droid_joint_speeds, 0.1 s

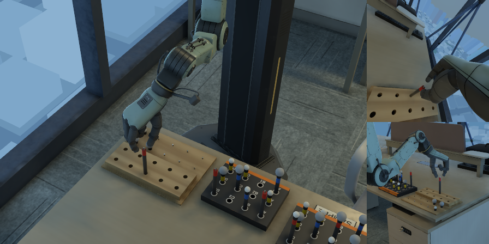R joints -32 6 109 -25 -82 35, 564 216 150, 7 -1 -100, 99 -13 7, 14, tips 20 33 149, 21 79 150, 8 52 89, -13 48 79. Torso joints 696. Camera 1146 1079 1204, -47 -56 -68, -76 64 0

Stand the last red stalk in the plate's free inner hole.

[0.00, -0.03, -0.09, -0.01, 0.10, 0.05, 0.88, 0.000, 0.015, 0.000, -0.005, -0.013, 0.006, 0.000, 0.000, 0.000, 0.000, 0.000, 0.000, -0.001]
